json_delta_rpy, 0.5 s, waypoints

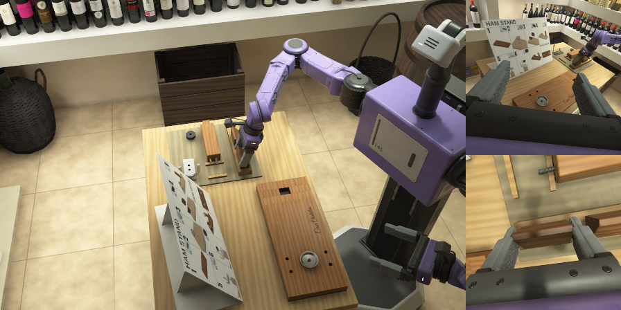R 446 -390 64, 28 -12 -95, -40 -92 0, 75. L 487 251 342, 39 -90 -19, -92 -40 1, 94. Camera 1109 550 1311, -38 -56 -73, -82 57 -1

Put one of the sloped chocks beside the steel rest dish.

{"right": {"position": {"x": 0.4, "y": -0.1, "z": 33.9}, "grip": 0.70}, "left": {"position": {"x": 0.6, "y": -0.5, "z": -0.1}, "rotation": {"roll": 0.0, "pitch": 0.0, "yaw": 0.1}}}
